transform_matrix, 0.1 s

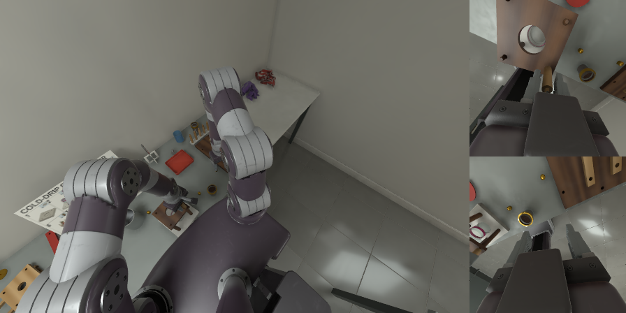R 310 -307 240, 0 1 -100, -24 -97 -1, 70. L 308 -40 205, 0 1 -100, 29 -96 -1, 30. Base. Head -48 58. Camera -11 -53 962, 36 -39 -85, -74 -67 0
right matrix: 0.971 -0.241 0.003 0.310 -0.241 -0.971 0.010 -0.307 0.000 -0.011 -1.000 0.240; gripper: 0.070
left matrix: 0.956 0.295 0.002 0.308 0.295 -0.956 0.006 -0.040 0.004 -0.005 -1.000 0.205; gripper: 0.030
base: 0.000 0.000 0.000
head: -0.832 1.012

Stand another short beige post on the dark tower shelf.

right matrix: 0.971 -0.241 0.003 0.310 -0.241 -0.971 0.009 -0.307 0.001 -0.009 -1.000 0.240
left matrix: 0.950 0.311 0.001 0.307 0.311 -0.950 0.007 -0.040 0.003 -0.007 -1.000 0.224
